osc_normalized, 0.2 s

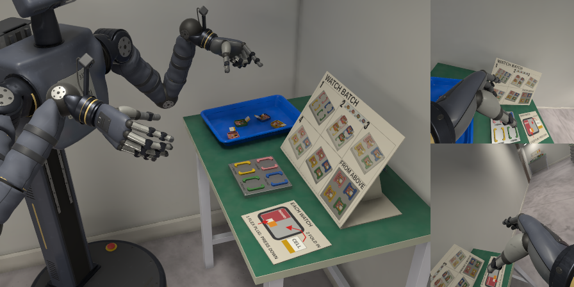R 514 -168 394, 66 65 -38, 72 -70 5, 96, tips 15 -12 123, 21 106 124, 4 106 125, -13 107 122, -28 104 102. L 456 368 308, 68 -58 -44, -64 -77 3, 67, tips 15 9 124, 15 -102 125, 6 -44 74, -10 -40 66, -21 -39 60. Base. Camera 1053 -898 933, -41 73 -54, 88 47 -4

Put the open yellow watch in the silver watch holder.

[0.000, 0.000, 0.000, 0.000, 0.000, 0.000, -1.00, 0.000, 0.000, 0.000, 0.000, 0.000, 0.000, 0.000, 0.000, 0.000, 0.000, 0.000, 0.000, 0.000, 0.000, 0.000, 0.024, 0.200, -0.180, 0.116, 0.187, 0.050, -0.08, 0.000, -0.034, -0.001, 0.000, 0.043, 0.001, 0.000, 0.000, 0.000, 0.000, 0.000, 0.000, 0.000, 0.000, 0.000, 0.000, 0.000, 0.000]
